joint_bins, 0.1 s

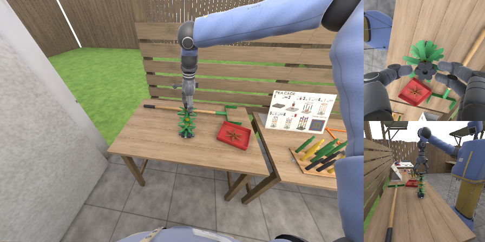R joints 117 22 -109 106 -75 21 164, 720 -24 258, 0 -1 -100, 99 14 0, 51, tips 0 -37 160, 15 38 161, -15 35 161. Torso joints 628. Base. Head 1 43. Camera 140 -2 689, 73 2 -69, 2 -100 0

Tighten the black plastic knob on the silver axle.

128 128 128 128 128 128 128 83 128 128 128 128 128 128 128 128 128 128 128 128 128 128 128
